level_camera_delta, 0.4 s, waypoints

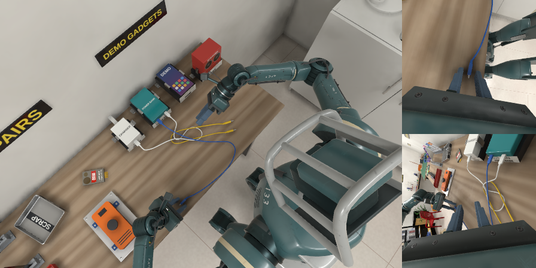R -30 905 384, -63 58 -51, -4 64 77, 27. L -108 1037 98, 41 82 40, 71 -1 -71, 27. Base. Camera 1053, -3 94 34, 100 3 0

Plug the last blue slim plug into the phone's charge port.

R500500500 L500500500500500500473 B500500500
